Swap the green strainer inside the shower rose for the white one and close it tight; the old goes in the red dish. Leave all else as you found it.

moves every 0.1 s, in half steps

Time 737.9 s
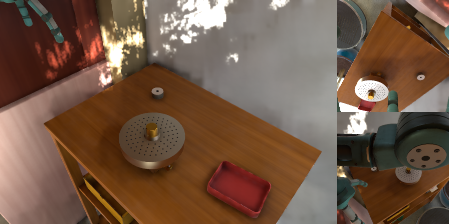C543 R414580403500600500563500578148t500416653i573542653m427542653e436514352

hold
R500494500e500494500
R500482500e500482500
R500470500e500472500
R500470500e500470500
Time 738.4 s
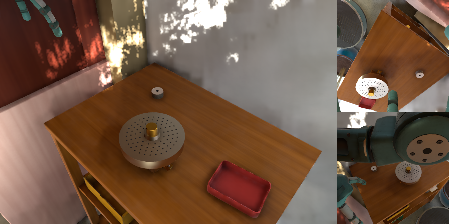C543 R414576403500600500563500578148t500416653i573542653m427542653e436511352

R502482499e500480500
hold
R500502500
hold
hold
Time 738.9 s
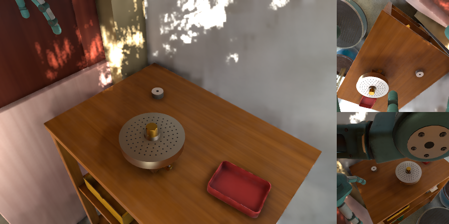C543 R414575403500600500563500578148t500416653i573542653m427542653e436508352

R501500502
R510506510508496501500t500506500i495497500m505497500
R518516521516490501500t500512500i490494500m510494500
R530526527520482500500t500511500i490494500m510494500
R537528532524478499500t500509500i491495500m509495500
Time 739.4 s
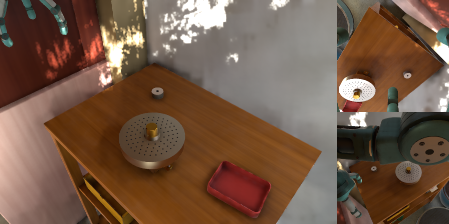C543 R418579408499599512555490583128t500427653i563536653m437536653e438513351

R541530532524474499500t500506500i491495500m509495500
R541528532524472499500t500505500i491495500m509495500
R542526526523472498500t500505500i491495500m509495500
R543526520522472496500t500507500i491495500m509495500
R540524517521472494500t500508500i490495500m509495500
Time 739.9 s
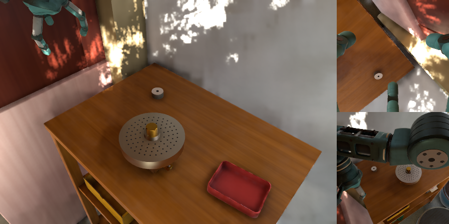C543 R430586416495594533531470590102t500437653i550529653m450529653e444523348

R541522514520470493500t500508500i490494500m510494500
R543520510517470492500t500508500i490494500m510494500
R542520506516468491500t500508500i490494500m510494500
R542520503514468489500t500508500i490494500m510494500
R543520498513468490500t500508500i495497500m505497500
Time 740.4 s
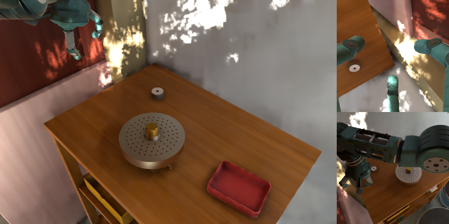C543 R441592418490589545500455589072t500449653i535520653m465520653e448532343

R542520493512468489500t500511500i495497500m505497500
R543520488509468488500t500512500
R542518483506466488500t500503499i494497498m506497498
R544518479505468486500t500514496i481489493m520489493
R544520475504468485500t500502499i498499499m502499499
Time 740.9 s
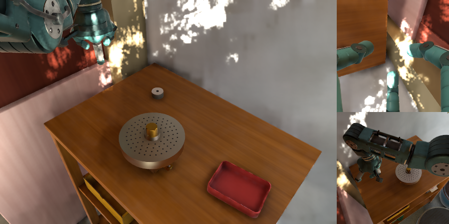C543 R453597414486587547468451581042t500465651i523513650m477513650e453541336

R543520470501468484500t500513497i489493496m511493496
R544518465498468484500t500498502i510506503m490506503
R546516461496468485500
R548516457495468484500
R547518452492468483500
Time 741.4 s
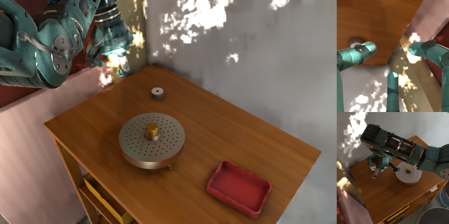C543 R466602403485591539437460567054t500465652i531518652m469518652e457550328

R546516448490470483500t500499500
R546514445488470484500
R545512441485470484500
R546512435484472485500
R545510431481474484500
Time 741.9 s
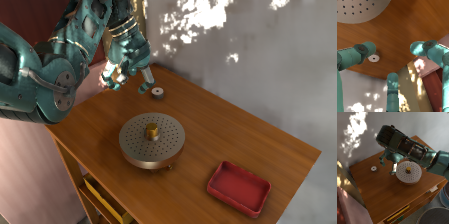C543 R479606386490597523416479551056t500464652i531518652m469518652e459557319

R546506428481474484500
R546502425479474486500
R542502423476478485500
R532500433479484488500
R524498449482488493500
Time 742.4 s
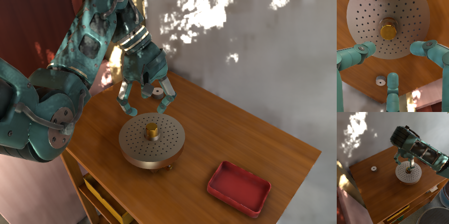C543 R490606366499600503406498535056t500464652i531518652m469518652e460563309

R514500472489494496500
hold
R498500501
hold
hold
hold
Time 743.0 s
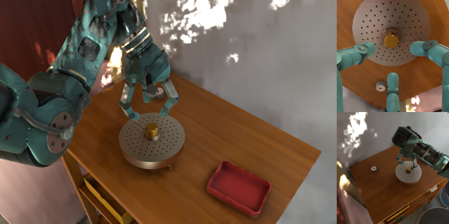C543 R491606364500600500406500533056t500464652i531518652m469518652e460563307

R502506499500506500500t500505500i496498500m504498500
R503514498500514500500
R504524499500524500500t500505500
R504530499500530500500t500501500i499500500m501500500
R502536499500532500500t500509498i490494497m511494497
